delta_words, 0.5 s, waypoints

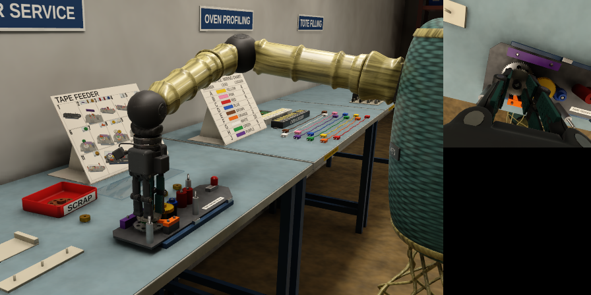R -162 414 1013, 0 100 0, 49 0 87, 30. Base. Camera 488, 0 25 97, 100 -2 0

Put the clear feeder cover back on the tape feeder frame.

R left 4 up 26 away 18 cw 6 tipright 1 B500500500
